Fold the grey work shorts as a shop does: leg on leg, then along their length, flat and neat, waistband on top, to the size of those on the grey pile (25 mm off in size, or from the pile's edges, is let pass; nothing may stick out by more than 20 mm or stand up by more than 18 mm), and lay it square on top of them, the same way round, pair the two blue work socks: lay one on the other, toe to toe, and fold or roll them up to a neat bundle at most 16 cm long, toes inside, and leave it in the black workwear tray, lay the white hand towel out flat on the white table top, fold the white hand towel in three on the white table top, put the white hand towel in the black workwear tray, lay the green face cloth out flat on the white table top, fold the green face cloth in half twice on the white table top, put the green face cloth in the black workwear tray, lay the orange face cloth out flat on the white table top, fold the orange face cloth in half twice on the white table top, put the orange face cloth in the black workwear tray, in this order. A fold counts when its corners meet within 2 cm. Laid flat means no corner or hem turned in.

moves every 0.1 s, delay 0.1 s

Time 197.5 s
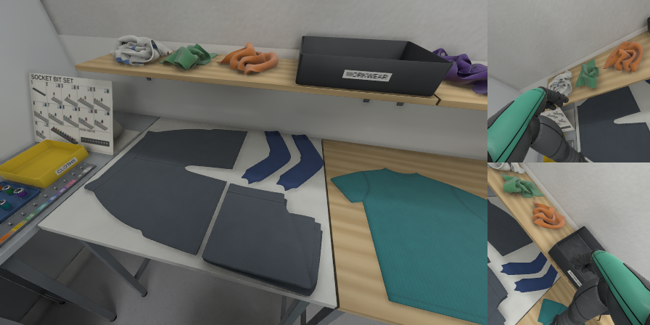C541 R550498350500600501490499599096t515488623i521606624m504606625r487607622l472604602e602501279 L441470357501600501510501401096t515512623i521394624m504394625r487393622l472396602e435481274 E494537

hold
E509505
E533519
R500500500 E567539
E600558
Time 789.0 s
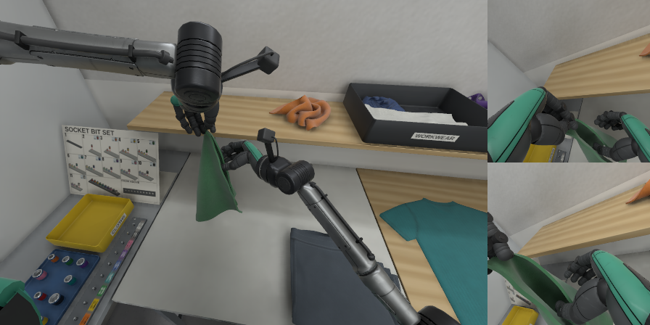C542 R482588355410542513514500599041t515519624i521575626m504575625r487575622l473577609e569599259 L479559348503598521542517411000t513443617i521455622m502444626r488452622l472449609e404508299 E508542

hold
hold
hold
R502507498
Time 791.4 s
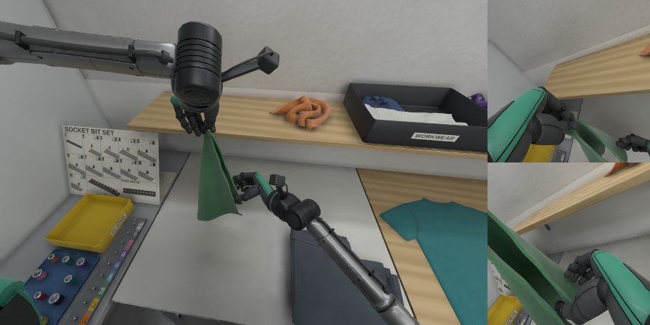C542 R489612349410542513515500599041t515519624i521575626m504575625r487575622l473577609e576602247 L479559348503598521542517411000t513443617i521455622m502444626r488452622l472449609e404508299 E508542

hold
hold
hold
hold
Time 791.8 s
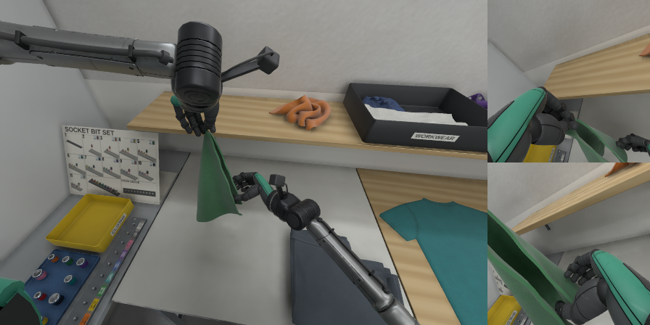C542 R489612349410542513515500599041t515519624i521575626m504575625r487575622l473577609e576602247 L479559348503598521542517411000t513442617i521455622m502444626r488452622l472449609e404508299 E508542

hold
hold
hold
hold
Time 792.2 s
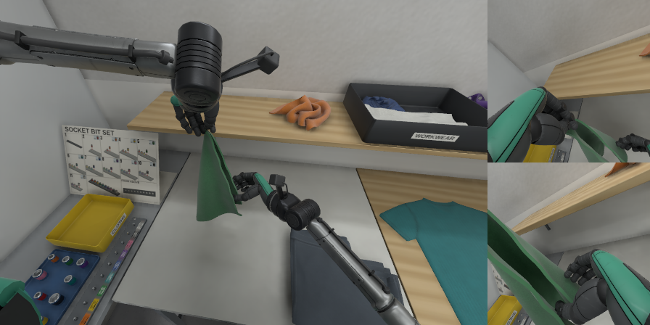C542 R489612349410542513515500599041t515519624i521575626m504575625r487575622l473577609e576602247 L479559348503598521542517411000t513442617i521455622m502444626r488452622l472449609e404508299 E508542

hold
hold
hold
hold
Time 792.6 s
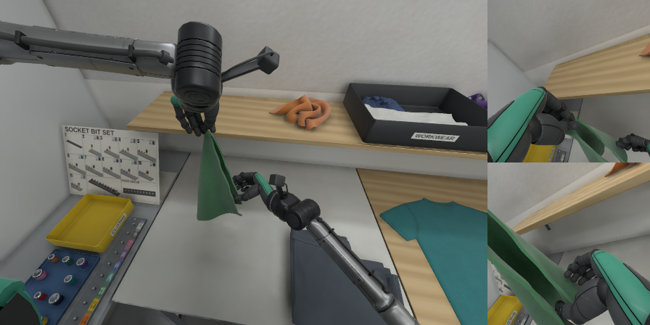C542 R489612349410542513515500599041t515519624i521575626m504575625r487575622l473577609e576602247 L479559348503598521542517411000t513442617i521455622m502444626r488452622l472449609e404508299 E508542

hold
hold
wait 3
R501502499t500501500i500498500m500498500r500497500l500498500
R502504498t500506499i500496499r500494500l500494500
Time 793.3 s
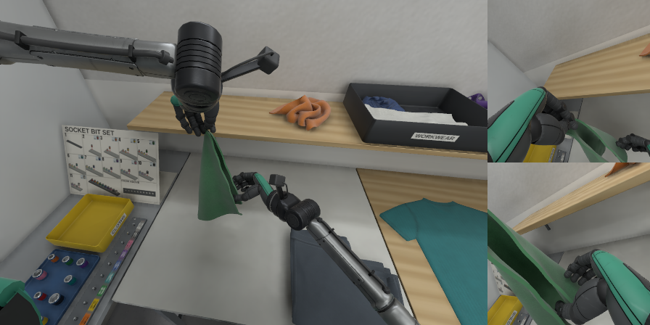C542 R489612349410542513515500599041t515519624i521575626m504575625r487575622l473577609e576602247 L479559348503598521542517411000t513442617i521455622m502444626r488452622l472449609e404508299 E508542

R502505497t501519496i500490498m500495499r500494500l500494500
R502505498500499500500t503532490i500483496m500491498r500495500l500495500
R501503498t504535487i500481495m500489497r500496500l500496500
Ri499485495m501490497r500495500l500495500
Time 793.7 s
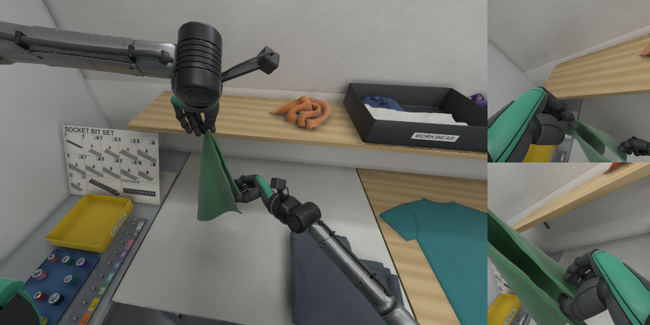C542 R490614348410542513514500599016t516536621i521564624m504569624r487569622l473571609e577602247 L479559348503598521542517411000t513443617i521455622m502444626r488452622l472449609e404508299 E508542

R500500498t502516493i499487496m501492498r500494500l500494500
Rt502515493i499485496m500494499r500494500l500494500
R500500498t502516492i500484495m500495500r500495500l500495500
R500499498t502518491i500482494m500494499r500495500l500495500
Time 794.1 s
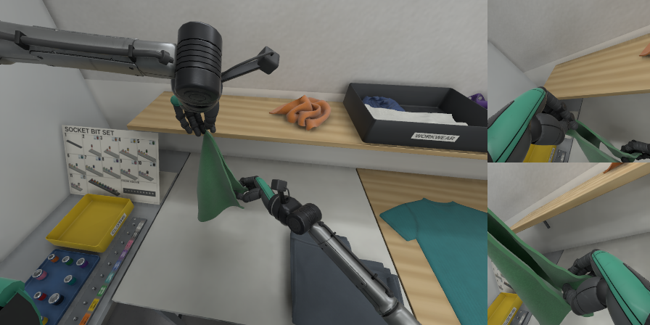C542 R490614347410542513514500599000t517547618i520561624m505559622r487563622l472564609e577602246 L479559348503598520542517411000t513443617i521455622m502444626r488452622l472449609e404508299 E508542

R500499498t503520489i499482493m500493498r500495500l500496500
Ri499481493m500493498l500496500
R499500498t503521489m500493498r500497499l500497500
Ri499480492
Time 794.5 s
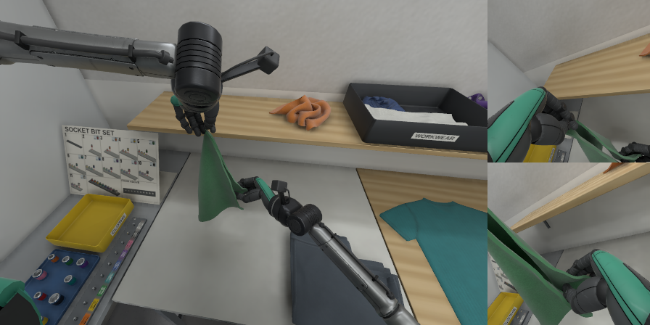C542 R490614347410542513514500599000t517547619i521559624m504557623r487557622l472559609e577602246 L479559348503598521542517411000t513443617i521455622m502444626r488452622l472449609e404508299 E508542

Rt502522488i497480492m501493497r500498500l500498500
Ri497479491m501493497r500498500l500498500
Rt503522487m501493497r500498500l500498500
Rt503523487i499478491m500493497r500498500
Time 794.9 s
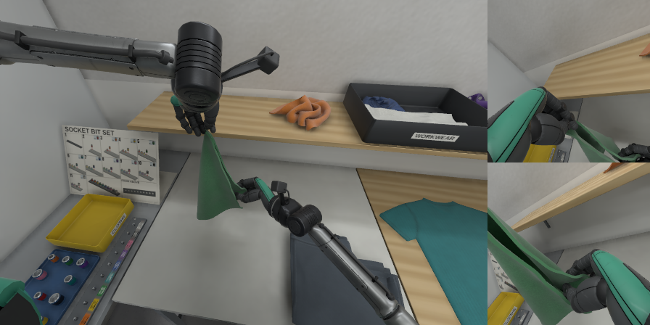C542 R490614346410542513514500599000t517548619i521559625m504555623r487554622l472556609e577602245 L479559348503598521542517411000t513443617i521455622m502444626r488452622l472449609e404508299 E508542

Rm500492497
Rl500499500
Ri497478491m501492497r500499500
Rt502524486i497477490r500499500l500498500
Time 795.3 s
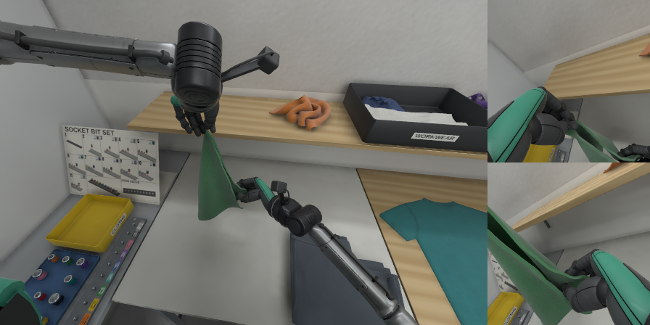C542 R490614346410542513514500599000t518548620i523559625m504555624r487553622l472555609e577602245 L479559348503598521542517411000t513443617i521455622m502444626r488452622l472449609e404508299 E508542

Rm501492496
Rt503525486m500492496r500499500
hold
hold
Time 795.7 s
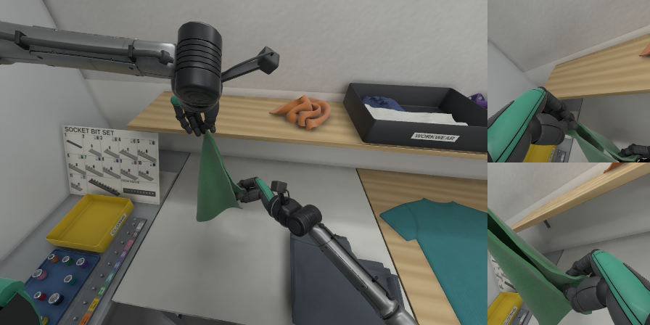C542 R490614346410542513514500599000t517548620i521559626m504554624r487552622l472553609e577602245 L479559348503598520542517411000t513443617i521455622m502444626r488452622l472449609e404508299 E508542

R504497499500500496500i499476490 L495502501500503501500
R510494499500499491500 L489504502499506501500
R512492499499498488500t503525485r500499500 L486505503499508501500
R511492500499498487500t503526485m501491496l500499500 L486505504499508502500
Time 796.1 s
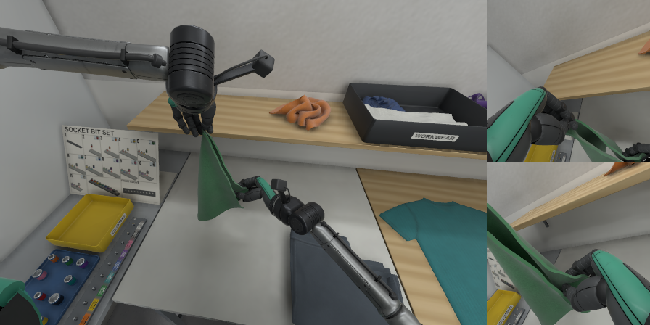C542 R492613346413548512513499599000t517548621i522559626m504554624r487551622l472553609e578602246 L477560348503598520538517409000t513442617i521455622m502444626r488452622l472449609e401509298 E508542

R511492500499498488500 L486505504499508502500e483504487
R512492500500498488500 L486505504499508502500e483506487
R511491499500498487500i497475489 L487505503499508502500e483510488
R510490500500498487500r500499500 L488507502499508501500e485510488
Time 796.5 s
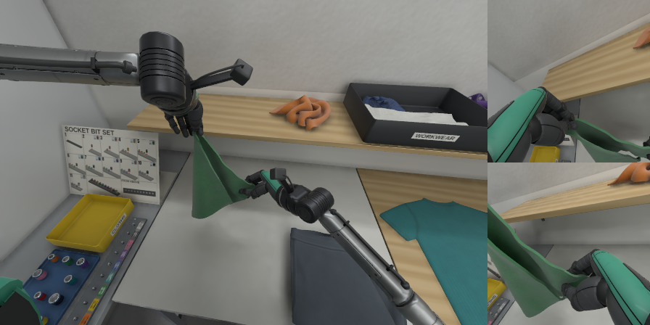C542 R497611346423563509510498599000t518548621i523559626m504554624r487550622l472552609e582599249 L470562350502598518526517405000t513442617i521455622m502444626r488452622l472449609e394512292 E508542

R509489500500499488500 L488509502499508501500
R508488500500499488500t503527484 L488508503499508501500l501501500
R508489500500498487500m501491495e507489516 L489508503499508501500
R508489500499498487500 L489509503499508501500
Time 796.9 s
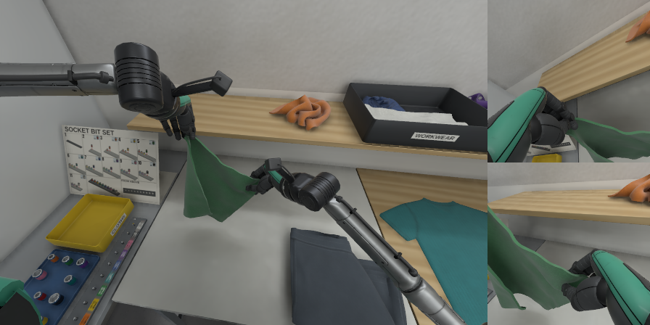C542 R502606346436577508508496600000t517548621i521559626m504554625r487549622l472552609e584596254 L465566351502599516514515402000t513442617i521455622m502445626r488452622l472449609e387517287 E508542

R508488500500498487500l501499500 L490510503499508502500
R506486500500498488500 L492511503499508502500
R505485501500499488500 L492511502499508501500
R504486501500499487500 L492511502499508501500
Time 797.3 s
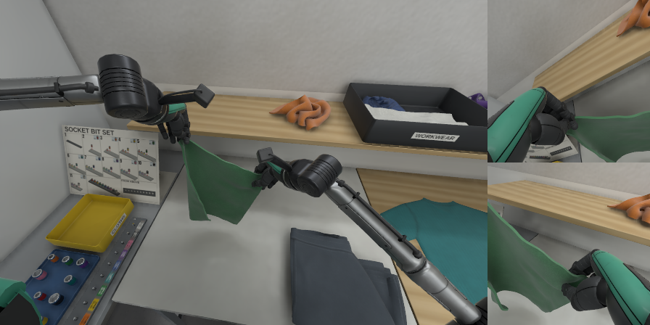C542 R506602346452587507505495600000t517548621i521559626m504554625r487549622l473551609e586591261 L461570352502599514502514401000t513442617i521455622m502445626r488452622l473450609e383521283 E508542

R504486500501498487500 L492512502499508501500
R504486500501498487500 L492512503499508501500
R503485501500499488500 L494512502499508501500
R501484501501499488500 L497513501499508501500
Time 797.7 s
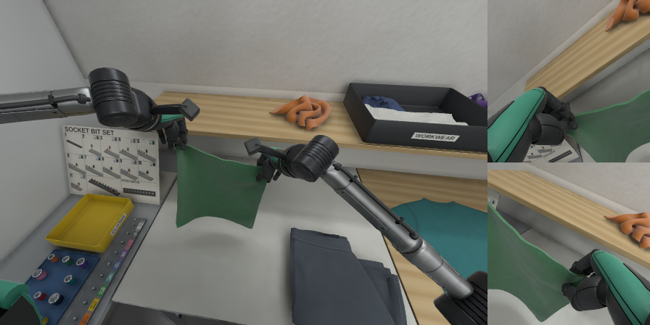C542 R509596346469595507502493600000t517548621i521559626m504554625r487549622l473551609e585587269 L457576354501599512489512401000t513442617i521455622m502445626r488452622l473450609e380525279 E508542

R500485501501499487500 L497513502499508500500
R500485501501499487500 L497513502499508500500
R500485501501499488500 L497513502499508501500
R500485501501499488500 L497513502499508501500
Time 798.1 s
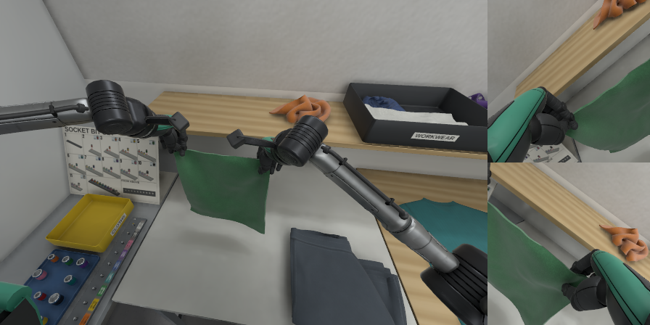C542 R509589346488599508499492600000t517548621i521559626m504554625r487549622l473551609e581581277 L456581354502599510477510403000t513442617i521455622m502445626r488452622l473450609e379527277 E508542

R500490500500499491500 L498508501499506500500
R500495500 L499503500
R500499500
hold
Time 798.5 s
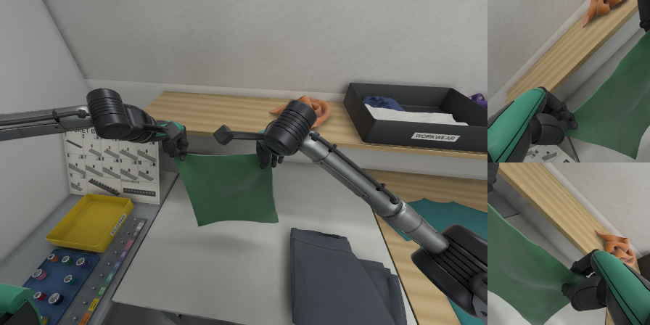C542 R510585347500600508497492600000t517548621i521559626m504554625r487549622l473551609e579577282 L455585355502600509469509405000t513442617i521455622m502445626r488452622l473450609e378529276 E508542

hold
hold
hold
R500500500
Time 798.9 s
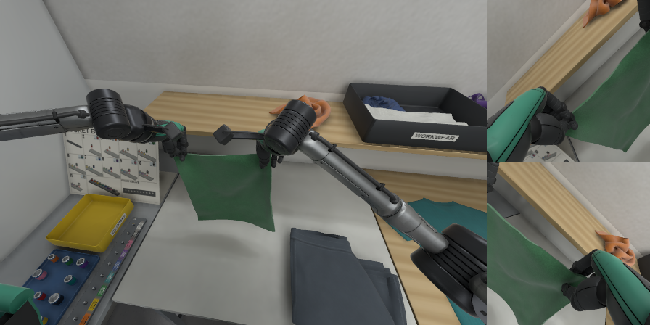C542 R510585347500600508497492600000t517548621i521559626m504554625r487549622l473551609e579577282 L455585355502600509469509405000t513442617i521455622m502445626r488452622l473450609e378529276 E508542

hold
R500500500
hold
R500500500
